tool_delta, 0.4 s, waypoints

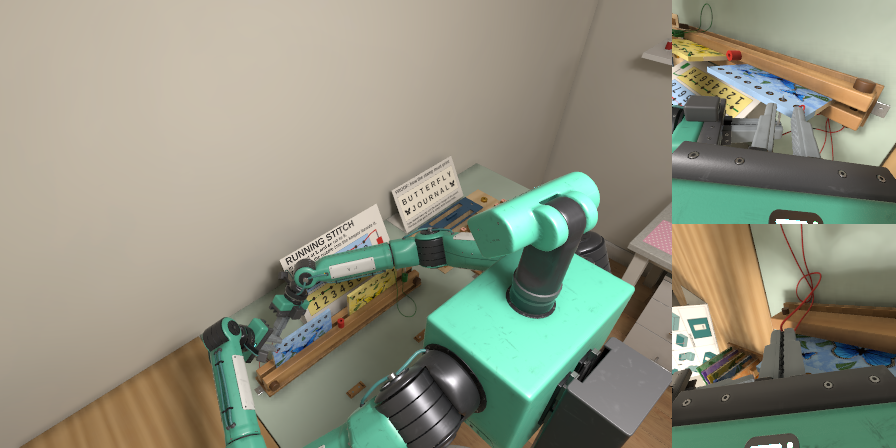R -233 1139 806, -48 79 -39, 60 62 50, 2. L -226 1098 736, 47 79 39, -61 61 -50, 18. Base. Camera 1279, -3 66 75, 100 5 0

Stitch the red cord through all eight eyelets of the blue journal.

R474500500500500500498 L509500547500501499500 B500500500
